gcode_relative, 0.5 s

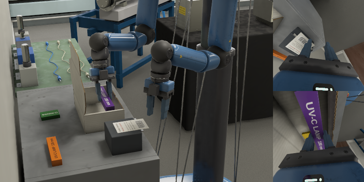R 465 -44 983, 9 26 -96, -94 34 0, 33. L 434 253 1019, 13 5 -99, -36 93 0, 45. Base. Camera 1271 1284 1701, -54 -74 -41, -80 60 -2

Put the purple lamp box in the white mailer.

T1 G91 G1 X0.0 Y0.4 Z-55.9 A0.0 B0.0 C0.0 S48.0
